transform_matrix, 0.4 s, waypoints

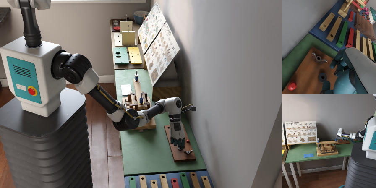R 291 -593 46, 4 -7 -100, -87 -50 0, 18, tips 17 23 107, 17 70 108, 6 43 75, -10 41 66, -21 39 60. Base. Camera -898 -841 1195, 76 31 -57, 40 -92 3
matrix: 0.496 -0.867 0.044 0.291 -0.864 -0.498 -0.073 -0.593 0.086 -0.002 -0.996 0.046; gripper: 0.018; thumb: 0.017 0.023 0.107; index: 0.017 0.070 0.108; middle: 0.006 0.043 0.075; ring: -0.010 0.041 0.066; little: -0.021 0.039 0.060
base: 0.000 0.000 0.000

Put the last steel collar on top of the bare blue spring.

matrix: 0.497 -0.867 0.044 0.292 -0.864 -0.499 -0.073 -0.594 0.085 -0.002 -0.996 0.010; gripper: 0.019; index: 0.017 0.071 0.108; middle: 0.006 0.043 0.074
